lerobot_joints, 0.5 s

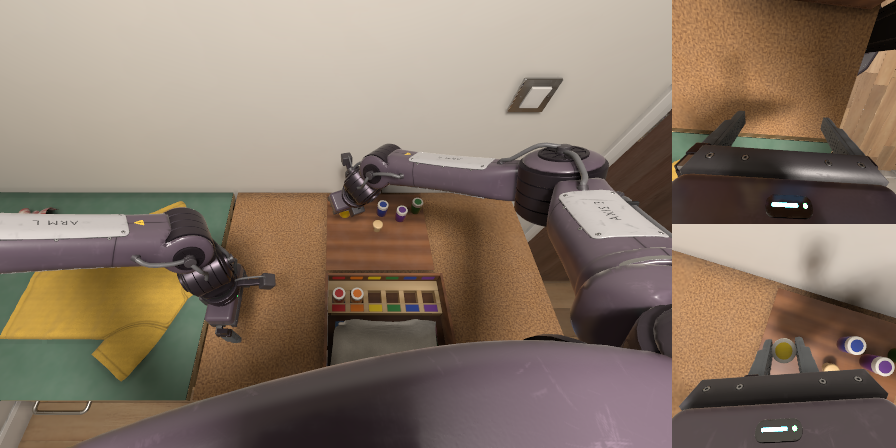R joints 64 32 -96 70 -40 -24 109, 616 -158 100, 42 7 -91, 16 -99 0, 31. L joints 89 33 -126 110 -55 -13 60, 371 140 136, 0 0 -100, -97 23 0, 110. Torso joints 881. Base. Camera 126 -16 798, 53 -13 -84, -23 -97 0
{"right_j1.pos": 64.1, "right_j2.pos": 31.6, "right_j3.pos": -95.6, "right_j4.pos": 70.2, "right_j5.pos": -39.6, "right_j6.pos": -24.2, "right_j7.pos": 108.9, "right_grip.pos": 28, "left_j1.pos": 88.7, "left_j2.pos": 32.7, "left_j3.pos": -126.3, "left_j4.pos": 109.7, "left_j5.pos": -54.9, "left_j6.pos": -12.8, "left_j7.pos": 60.0, "left_grip.pos": 100, "t1.pos": 881.1, "forward.pos": 0.0, "left.pos": 0.0, "turn_left.pos": 0.0}

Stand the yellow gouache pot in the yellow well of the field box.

{"right_j1.pos": 65.3, "right_j2.pos": 45.4, "right_j3.pos": -99.3, "right_j4.pos": 89.9, "right_j5.pos": -35.7, "right_j6.pos": -20.9, "right_j7.pos": 94.5, "right_grip.pos": 26, "left_j1.pos": 88.6, "left_j2.pos": 32.6, "left_j3.pos": -126.3, "left_j4.pos": 109.4, "left_j5.pos": -54.7, "left_j6.pos": -12.8, "left_j7.pos": 59.8, "left_grip.pos": 100, "t1.pos": 882.6, "forward.pos": -0.1, "left.pos": 0.1, "turn_left.pos": 0.0}
